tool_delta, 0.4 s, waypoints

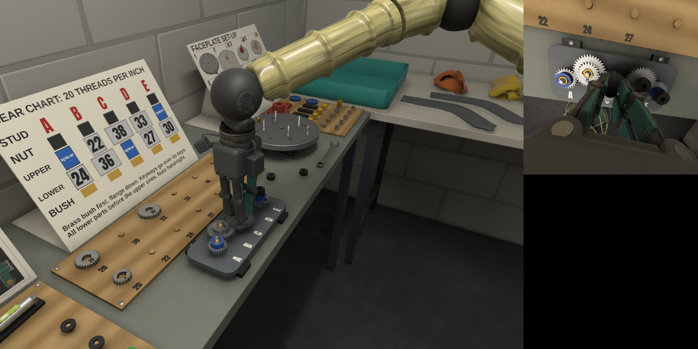R -39 439 578, 0 100 0, 57 0 82, 19. Camera 509, 1 53 85, 100 -1 0

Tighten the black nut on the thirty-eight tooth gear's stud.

R500499500500500575481
